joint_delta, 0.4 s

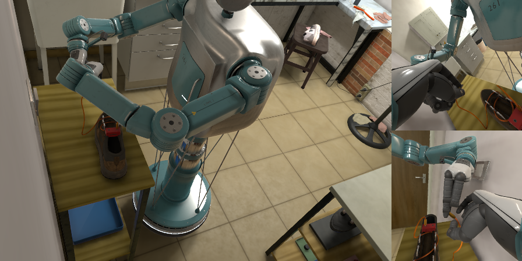R joints 48 26 -39 94 89 -65 -5, 461 -12 258, -30 55 -78, 59 75 30, 11, tips 17 28 107, 18 66 108, 6 43 74. L joints 82 20 -74 74 122 -77 -63, 442 -4 278, -14 -19 -97, 40 89 -23, 0, tips 15 -36 124, 16 -55 125, 7 -44 64. Torso joints 408. Base. Camera 604 781 1010, -42 -54 -73, -89 38 23

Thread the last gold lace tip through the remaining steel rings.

R529507519458534468473501t500500499i500500500m500500500 Lt501492497i501508497m500500500 B500500500
